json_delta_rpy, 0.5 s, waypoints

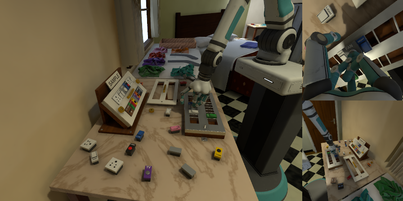R 459 35 849, 19 -7 -98, -92 33 -21, 32, tips 0 -60 147, -20 7 91, 7 0 139, -6 -1 139, 14 4 117. Base. Camera 780 684 1294, -13 -85 -51, -98 17 -5

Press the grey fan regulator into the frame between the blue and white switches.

{"arm": {"position": {"x": 8.6, "y": -3.4, "z": 17.5}, "rotation": {"roll": 0.0, "pitch": 0.4, "yaw": -0.1}, "grip": 0.27, "thumb": {"thumb_x": 0.0, "thumb_y": 2.9, "thumb_z": -1.0}, "index": {"index_x": 0.5, "index_y": -0.5, "index_z": 2.3}, "middle": {"middle_x": 1.6, "middle_y": 12.6, "middle_z": 7.5}, "ring": {"ring_x": -3.4, "ring_y": 14.5, "ring_z": 8.4}, "little": {"little_x": 2.7, "little_y": 1.4, "little_z": -3.9}}, "base": {"forward": 0.2, "left": 0.0, "turn_left": 0.0}}
